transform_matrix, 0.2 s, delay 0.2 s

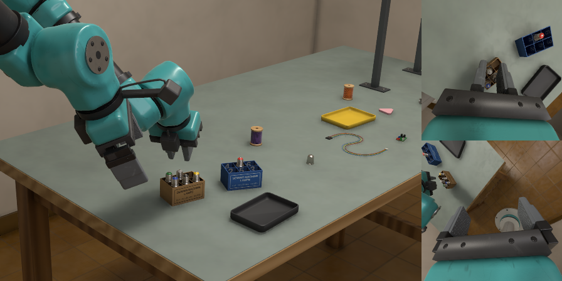R 535 -286 246, 46 12 -88, -27 -93 -26, 94. L 749 14 100, 34 39 -86, 77 -64 1, 23. Camera 214 -1195 675, 41 83 -39, 90 -43 4
right matrix: 0.849 -0.270 0.455 0.535 -0.358 -0.926 0.118 -0.286 0.390 -0.263 -0.882 0.246; gripper: 0.094
left matrix: 0.545 0.766 0.340 0.749 0.660 -0.642 0.390 0.014 0.517 0.012 -0.856 0.100; gripper: 0.023

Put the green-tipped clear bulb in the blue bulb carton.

right matrix: 0.848 -0.270 0.455 0.535 -0.358 -0.926 0.118 -0.286 0.390 -0.263 -0.882 0.246
left matrix: 0.526 0.785 0.328 0.726 0.675 -0.619 0.401 0.012 0.518 0.010 -0.855 0.085
